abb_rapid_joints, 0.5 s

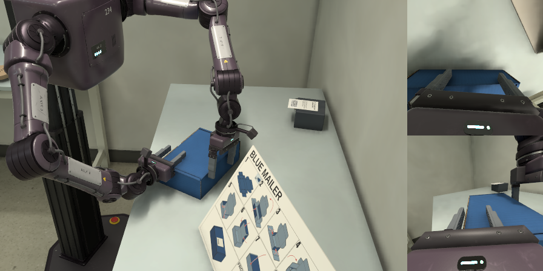R joints 42 46 -113 94 32 34 -134, 347 13 889, 20 98 0, 98 -20 1, 50. L joints 86 15 -116 78 -54 8 -36, 503 27 863, -3 -17 -99, -17 -97 17, 110. Torso joints 802. Base. Camera 869 -1000 1702, -32 77 -55, 92 38 0
T_ROB_R: MoveAbsJ [42.2,45.9,-112.5,94.0,31.7,34.4,-134.1], vmax, fine, tool0;
T_ROB_R: g_MoveTo 50.2;
T_ROB_L: MoveAbsJ [86.3,15.3,-116.4,77.6,-54.3,7.6,-35.8], vmax, fine, tool0;
T_ROB_L: g_MoveTo 109.7;
Set_torso [802.3];
Set_base [0.0,0.0,0.0];

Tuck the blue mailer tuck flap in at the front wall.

T_ROB_R: MoveAbsJ [49.3,56.0,-115.3,106.3,28.9,31.3,-131.5], vmax, fine, tool0;
T_ROB_R: g_MoveTo 40.2;
T_ROB_L: MoveAbsJ [91.2,16.5,-113.9,80.5,-58.6,10.2,-34.3], vmax, fine, tool0;
T_ROB_L: g_MoveTo 79.7;
Set_torso [803.2];
Set_base [0.0,0.2,0.0];
